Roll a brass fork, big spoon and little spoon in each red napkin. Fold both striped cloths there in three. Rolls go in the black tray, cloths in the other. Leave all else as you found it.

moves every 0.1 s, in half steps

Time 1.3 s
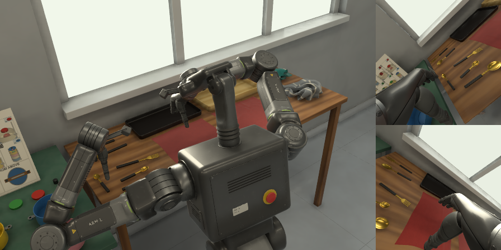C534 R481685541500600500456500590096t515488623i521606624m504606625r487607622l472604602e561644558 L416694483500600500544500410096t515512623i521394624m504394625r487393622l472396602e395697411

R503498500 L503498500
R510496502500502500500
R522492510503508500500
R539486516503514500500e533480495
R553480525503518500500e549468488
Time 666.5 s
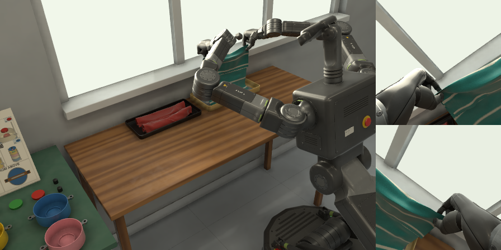C534 R565677690480593531448463577000t515541623i516555624m507545563r489543556l478542551e667653654 L512673655479593531553537424000t516460623i516445624m507455563r490457556l478458551e508654548

R509476483500498500500 L511484485
R509478483 L512486484
R511478485 L511486482
R511480485 L509486483
R511480485 L509484483
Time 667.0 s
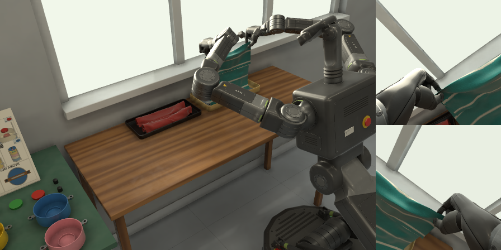C534 R568672686479593531447463577000t515541623i516555624m507545563r489543556l478542551e669650654 L514670651479593531553537424000t516460623i516445624m507455563r490457556l478458551e508653545

R511480485 L509484483
R511478485 L509484483499500501500
R511478485 L511484485
R509478483 L511482485
R511480485 L509484483
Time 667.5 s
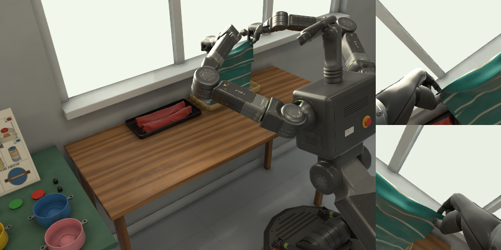C534 R570667682479593531447463577000t515541623i516555624m507545563r489543556l478542551e671648653 L516666648479593530553537423000t516460623i516445624m507455563r490457556l478458551e508651544

R511480485 L509484483
R511484485 L509486486
R509488483e507490496 L508488488
R509492486 L506492489
R509494489 L506494489
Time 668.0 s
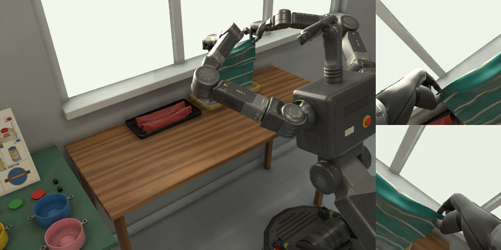C534 R572664679479593531447463577000t515541623i516555624m507545563r489543556l478542551e673646652 L518664645479593530553537423000t516460623i516445624m507455563r490457556l478458551e508649542

hold
L503498497
R500498497
hold
hold
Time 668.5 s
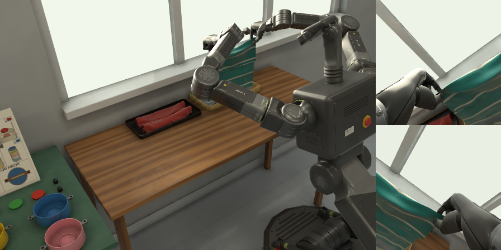C534 R572664679479593530447463577000t515541623i516555624m507545563r489543556l478542551e673646652 L518664644479593530553537423000t516460623i516445624m507455563r490457556l478458551e507649542

hold
hold
hold
hold
hold
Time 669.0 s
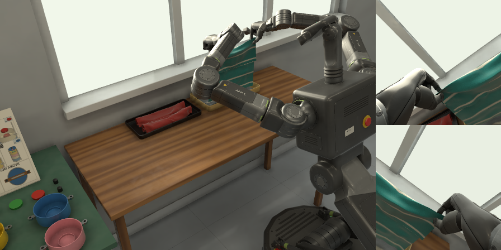C534 R572664679479593530447463577000t515541623i516555624m507545563r489543556l478542551e673646652 L519664644479593530553537423000t516460623i516445624m507455563r490457556l478458551e507649542

hold
hold
hold
hold
hold
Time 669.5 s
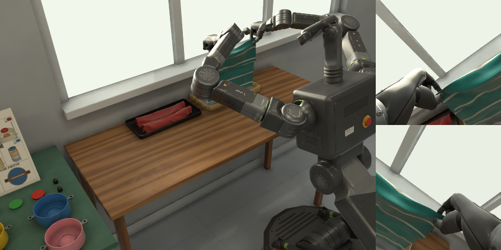C534 R572664679479593530447463577000t515541623i516555624m507545563r489543556l478542551e673646652 L519664644479593530553537423000t516460623i516445624m507455563r490457556l478458551e507649542

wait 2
R501502499 L501502499
R504506499 L503506497
R504512499 L503512497501500499500
R503514500500502500500 L503512497
R500516503 L501516501
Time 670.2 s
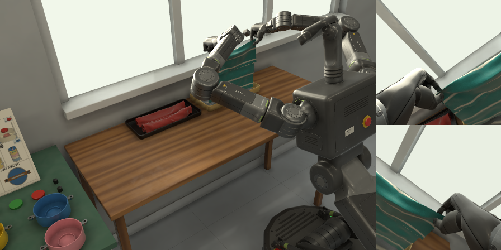C534 R573667679479593530448463577000t515541623i516555624m507545563r489543556l478542551e674647653 L519666644479593531553537424000t516460623i516445624m507455563r490457556l478458551e507651541

R497516506 L498518504500502500500e500504500
R495516510 L495518510
R492516512 L492514510
R492514512 L492514512
R492514512 L492514512
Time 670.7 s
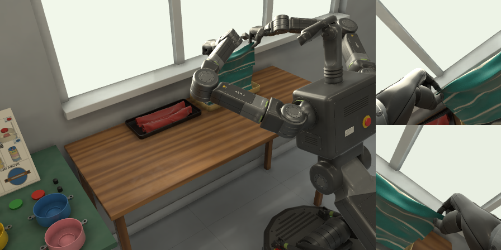C534 R571671681480593530448463577000t515541623i516555624m507545563r489543556l478542551e672650654 L518671646480593531552537423000t516460623i516445624m507455563r490457556l478458551e507652542

R494514511 L492514512
R492516510 L494514511
R491514511 L492516510
R492514512 L492516510
R492514512e496504501 L491514511
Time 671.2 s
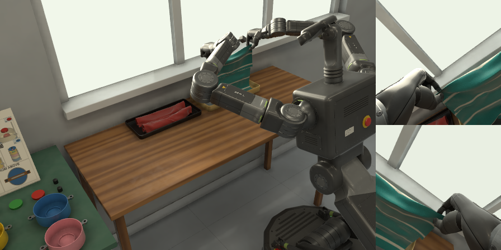C534 R569675685480593530448463577000t515541623i516555624m507545563r489543556l478542551e671652654 L515676650480593531552537423000t516460623i516445624m507455563r490457556l478458551e507655544

R494516511 L494514511
R494514511 L494516511
R494516511 L494516511
R491514511 L491514511
R491514511501500501500 L492514510
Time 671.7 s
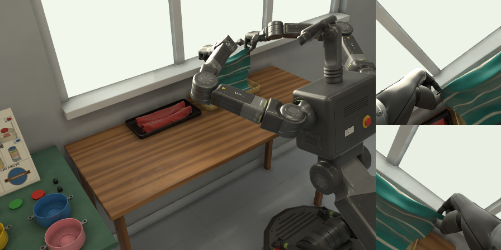C534 R567680688480593530448463577000t515541623i516555624m507545563r489543556l478542551e669654655 L513680653480593531552537423000t516460623i516445624m507455563r490457556l478458551e507657546

R492514510 L494514508
R495512510 L497512508
R495508507 L495508507
R498506504 L497506506
hold
